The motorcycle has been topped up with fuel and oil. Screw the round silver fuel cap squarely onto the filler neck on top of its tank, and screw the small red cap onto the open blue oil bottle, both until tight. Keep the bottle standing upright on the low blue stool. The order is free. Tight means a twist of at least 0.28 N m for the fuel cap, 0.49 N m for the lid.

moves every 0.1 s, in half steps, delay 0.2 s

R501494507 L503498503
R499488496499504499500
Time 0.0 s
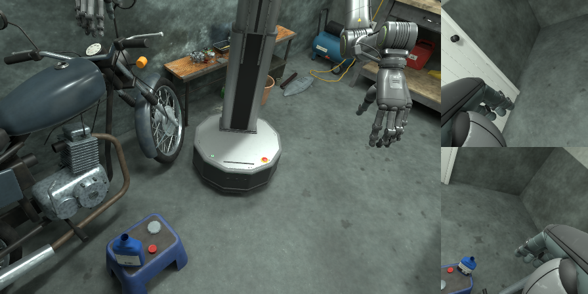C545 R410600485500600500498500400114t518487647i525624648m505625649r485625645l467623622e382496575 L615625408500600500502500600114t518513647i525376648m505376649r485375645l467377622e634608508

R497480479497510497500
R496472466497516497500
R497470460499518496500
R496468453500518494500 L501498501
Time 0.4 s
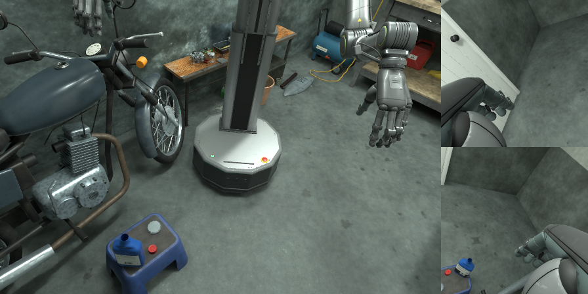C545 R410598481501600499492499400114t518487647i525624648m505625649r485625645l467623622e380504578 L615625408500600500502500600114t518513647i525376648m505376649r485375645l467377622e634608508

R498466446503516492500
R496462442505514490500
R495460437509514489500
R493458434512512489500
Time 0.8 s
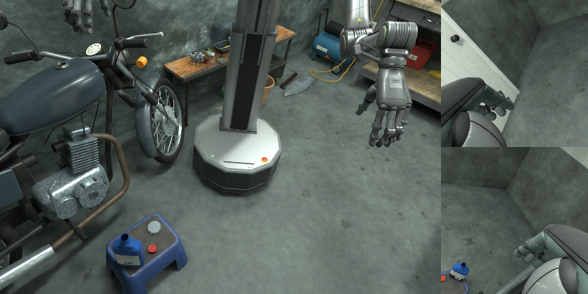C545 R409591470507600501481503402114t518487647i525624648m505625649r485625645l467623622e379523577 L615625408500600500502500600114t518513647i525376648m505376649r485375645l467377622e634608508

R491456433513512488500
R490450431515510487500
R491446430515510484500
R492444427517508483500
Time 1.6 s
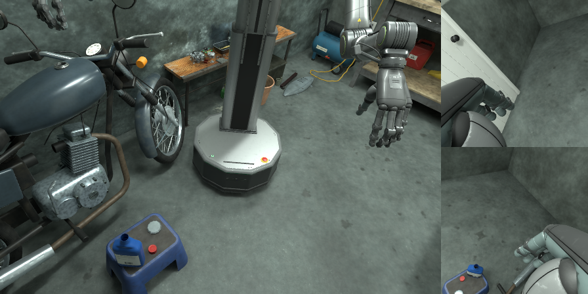C545 R406574445528594518472526408114t518487647i525624648m505625649r485625645l467623622e388549539 L615625408500600500502500600114t518513647i525376648m505376649r485375645l467377622e634608508

R513452406517514480500
R527468398519516483500
R543484392521518487500
R565510392521522497500
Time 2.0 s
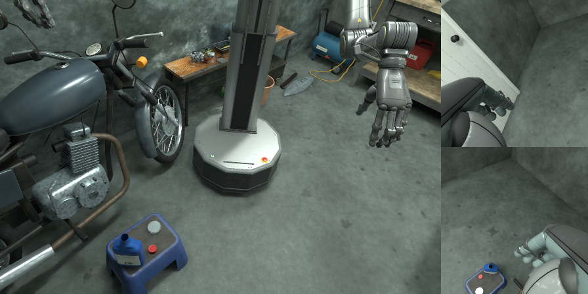C545 R408565428543586526470541414114t518487647i525624648m505625649r485625645l467623622e402548512 L615625408500600500502500600114t518513647i525376648m505376649r485375645l467377622e634608508

R583534400521522508500
R593558415519524521500
R599574431514522531500
R605582447505522536500
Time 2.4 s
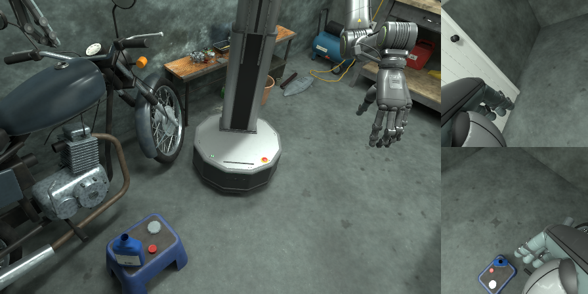C545 R422570409546582533459553425114t518487647i525624648m505625649r485625645l467623622e422546489 L615625407500600500502500600114t518513647i525376648m505376649r485375645l467377622e634608509

R610586458498522540500
R614586471490524541500
R619582480484526539500
R622580490478530536500
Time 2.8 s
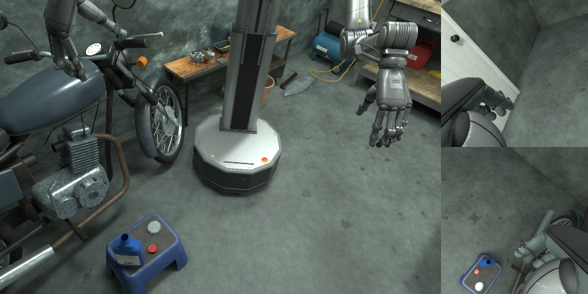C545 R443587399529592527436539434114t518487647i525624648m505625649r485625645l467623622e441559482 L615625408500600500502500600114t518513647i525376648m505376649r485375645l467377622e634608509

R626578498474534534500
R626576503475536533500
R624574507480538531500
R607564509484534527500
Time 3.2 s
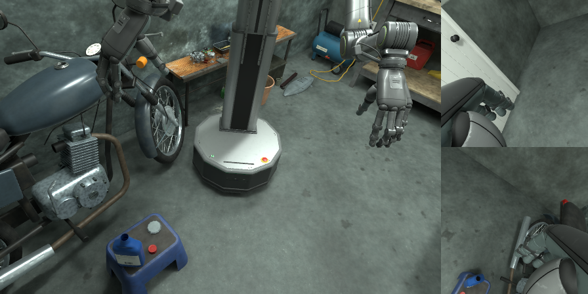C545 R465602398512599508417515446114t518487647i525624648m505625649r485625645l467623622e465580485 L615625408500600500502500600114t518513647i525376648m505376649r485375645l467377622e634608509

R583550509487526522500
R549532507492516515500
R521516506
hold
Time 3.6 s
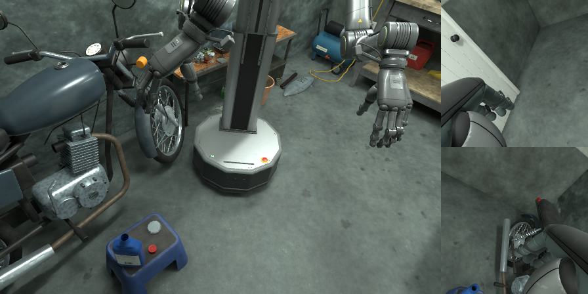C545 R479610398501600500409501458114t518487647i525624648m505625649r485625645l467623622e486588488 L616625408500600500502500600114t518513647i525376648m505376649r485375645l467377622e634608508

R497500503
hold
hold
hold
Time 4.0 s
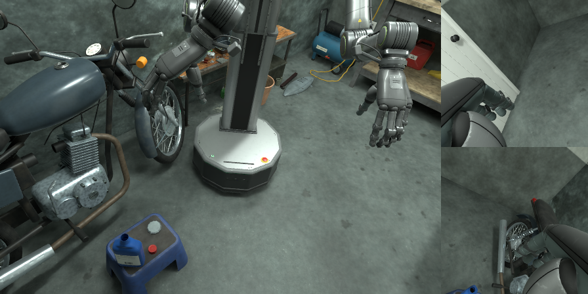C545 R479611398500600500409500459114t518487647i525624648m505625649r485625645l467623622e488589489 L616625408500600500502500600114t518513647i525376648m505376649r485375645l467377622e634608508

hold
R498496504500502500500
hold
hold
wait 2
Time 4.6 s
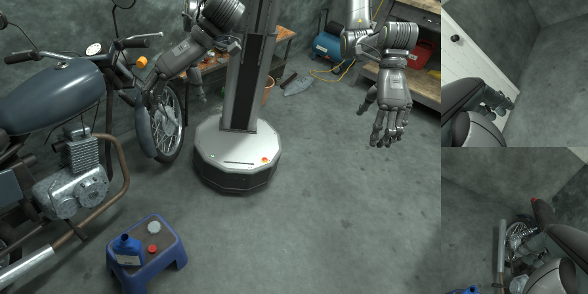C545 R479611398500600500408500460114t518487647i525624648m505625649r485625645l467623622e488589488 L616625408500600500502500600114t518513647i525376648m505376649r485375645l467377622e634608508

R498502504 L500502503
R498508504e500506497 L500508503e499506496
R498516504e500516497 L500516503e499516496
R500524503e499524496 L499524501e499524493
R499530501e500530494 L499530501e499530493
R499538501e499536496 L499536501e499538496
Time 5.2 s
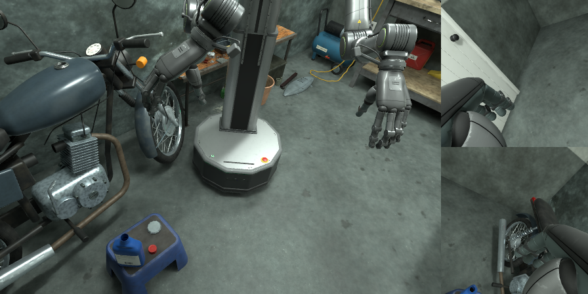C545 R479614399500600500408500460114t518487647i525624648m505625649r485625645l467623622e488592489 L616628408500600500502500600114t518513647i525376648m505376649r485375645l467377622e634611509

R500544503e500542497 L500544503e499544496
R500552503e501546499 L500550503e499548499
R500558503e501550499 L500558503e497550500
R500560503e500550500 L500558503e497550500
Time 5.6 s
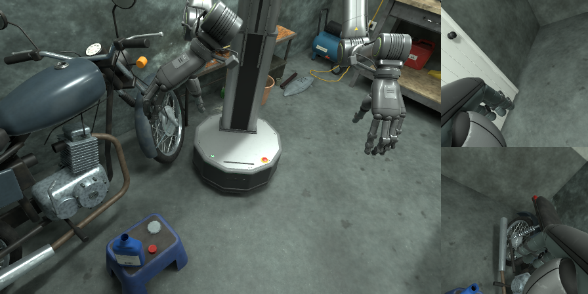C545 R479621398500600500408500460114t518487647i525624648m505625649r485625645l467623622e488600489 L616635408500600500502500600114t518513647i525376648m505376649r485375645l467377622e634619509

R500552503e501548499 L499552501e497548497
R500550503e500546497 L499550501e499548496
R500546503e500546497 L500548503e499548496
R500548503e500546497 L500548503e499548496
